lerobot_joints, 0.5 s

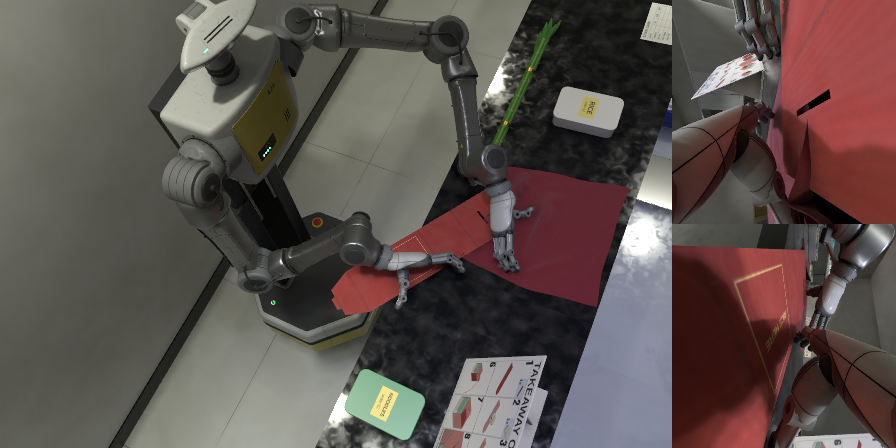R joints 7 8 -29 118 -14 -62 -35, 606 -154 -4, 64 -43 -64, 59 80 6, 104, tips 6 -39 114, 24 142 112, 7 143 112, -12 143 108. L joints 63 42 -88 86 12 -15 15, 768 64 -4, 71 2 -71, -9 99 -6, 104, tips 6 40 114, 25 -142 111, 7 -143 112, -11 -143 108. Torso joints 903. Base. Camera 846 -623 1451, -34 33 -88, 88 45 -17
{"right_j1.pos": 6.7, "right_j2.pos": 8.4, "right_j3.pos": -28.6, "right_j4.pos": 117.8, "right_j5.pos": -14.3, "right_j6.pos": -62.4, "right_j7.pos": -34.6, "right_grip.pos": 100, "right_thumb_x.pos": 5.7, "right_thumb_y.pos": -39.5, "right_thumb_z.pos": 114.4, "right_index_x.pos": 23.5, "right_index_y.pos": 142.0, "right_index_z.pos": 112.1, "right_middle_x.pos": 6.6, "right_middle_y.pos": 142.7, "right_middle_z.pos": 112.0, "right_ring_x.pos": -11.5, "right_ring_y.pos": 143.1, "right_ring_z.pos": 108.3, "left_j1.pos": 62.8, "left_j2.pos": 42.4, "left_j3.pos": -87.6, "left_j4.pos": 85.6, "left_j5.pos": 11.5, "left_j6.pos": -15.4, "left_j7.pos": 15.0, "left_grip.pos": 100, "left_thumb_x.pos": 5.7, "left_thumb_y.pos": 39.5, "left_thumb_z.pos": 114.4, "left_index_x.pos": 24.9, "left_index_y.pos": -142.4, "left_index_z.pos": 111.3, "left_middle_x.pos": 6.7, "left_middle_y.pos": -142.7, "left_middle_z.pos": 112.4, "left_ring_x.pos": -11.5, "left_ring_y.pos": -143.1, "left_ring_z.pos": 108.2, "t1.pos": 902.9, "forward.pos": 0.0, "left.pos": 0.0, "turn_left.pos": 0.0}

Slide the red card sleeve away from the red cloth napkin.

{"right_j1.pos": 10.1, "right_j2.pos": 16.9, "right_j3.pos": -31.0, "right_j4.pos": 118.4, "right_j5.pos": -1.0, "right_j6.pos": -58.6, "right_j7.pos": -37.2, "right_grip.pos": 100, "right_thumb_x.pos": 5.7, "right_thumb_y.pos": -39.6, "right_thumb_z.pos": 114.2, "right_index_x.pos": 26.4, "right_index_y.pos": 141.8, "right_index_z.pos": 112.2, "right_middle_x.pos": 6.6, "right_middle_y.pos": 142.6, "right_middle_z.pos": 112.6, "right_ring_x.pos": -11.5, "right_ring_y.pos": 143.4, "right_ring_z.pos": 107.9, "left_j1.pos": 62.4, "left_j2.pos": 42.0, "left_j3.pos": -87.7, "left_j4.pos": 84.7, "left_j5.pos": 11.3, "left_j6.pos": -15.1, "left_j7.pos": 14.7, "left_grip.pos": 100, "left_thumb_x.pos": 5.7, "left_thumb_y.pos": 37.5, "left_thumb_z.pos": 115.4, "left_index_x.pos": 30.6, "left_index_y.pos": -138.1, "left_index_z.pos": 115.3, "left_middle_x.pos": 6.6, "left_middle_y.pos": -142.4, "left_middle_z.pos": 112.2, "left_ring_x.pos": -11.4, "left_ring_y.pos": -143.1, "left_ring_z.pos": 108.2, "t1.pos": 902.6, "forward.pos": 0.0, "left.pos": 0.0, "turn_left.pos": 0.0}
